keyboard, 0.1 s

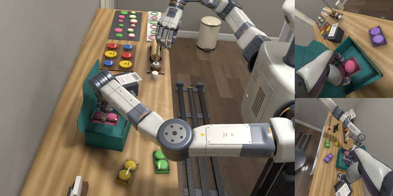R 130 549 1054, 0 100 0, -44 0 -90, 40, tips 15 19 124, 21 75 126, 4 74 125, -13 75 122, -27 77 110. L -110 774 853, -16 98 -13, -16 -16 -97, 48, tips 15 -15 124, 21 -78 125, 4 -78 125, -13 -77 122, -27 -75 109. Camera 893, 4 62 78, 100 -7 0

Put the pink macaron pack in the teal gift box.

L> x15
